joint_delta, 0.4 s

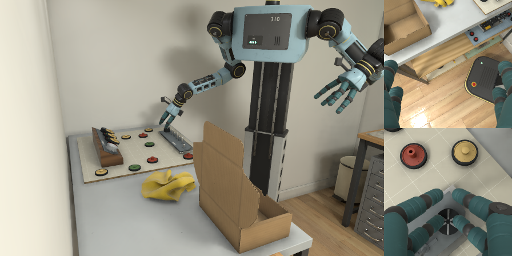R joints -44 -10 37 113 -4 -48 136, 138 -501 921, 15 -51 -85, -96 -27 0, 9, tips 19 -13 131, 19 13 131, -19 14 130, -19 -13 130. L joints -38 37 40 136 87 -87 32, 313 292 1173, 29 -58 -76, -92 -40 -4, 112, tips 19 66 131, 19 -66 131, -19 -66 131, -19 66 131. Torso joints 945. Base. Camera 1338 325 1374, -84 -45 -31, -48 88 2

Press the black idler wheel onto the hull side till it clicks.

R485485501539503481495501t500500500i500500500m500499502r500499502 L500500505498505497499500 T499 B500500500
